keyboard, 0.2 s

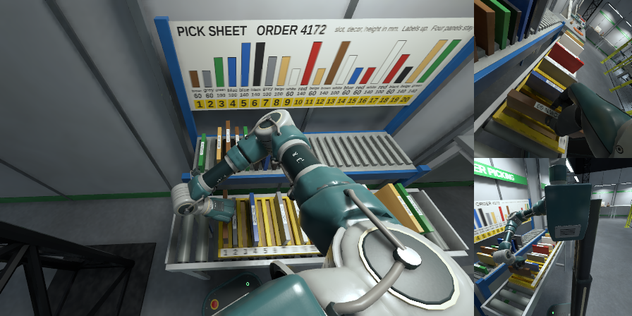R -46 658 243, 2 100 7, 100 -2 4, 4, tips 15 34 124, 16 60 126, 7 45 63, -10 42 56, -22 42 51. Base. Head -26 52. Camera 1578, 0 79 61, 100 0 0

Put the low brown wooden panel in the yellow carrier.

> a3 f18 s7 x4
